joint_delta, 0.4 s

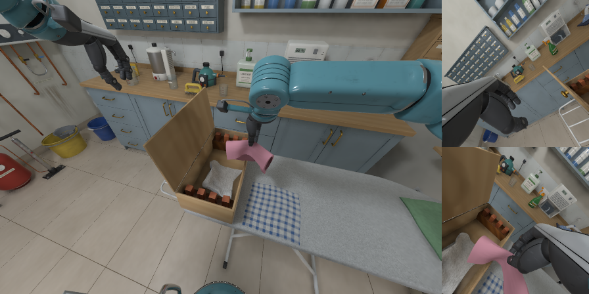R joints 111 21 -96 103 73 -88 94, 494 -52 1095, -10 2 -99, 98 -20 -10, 0, tips 16 42 123, 21 58 124, 5 56 124. L joints 106 61 -60 113 72 -92 46, 501 295 1268, 21 0 -98, -98 0 -21, 30, tips 15 -24 124, 21 -69 126, 4 -69 126. Torso joints 335. Base. Head 6 43. Camera 141 8 1396, 73 7 -68, 10 -99 0

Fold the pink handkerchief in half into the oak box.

R483378516397551487521500t502518492i500488496m500495498 L501499501499501499499501t500500500i500501500m500500500 T499
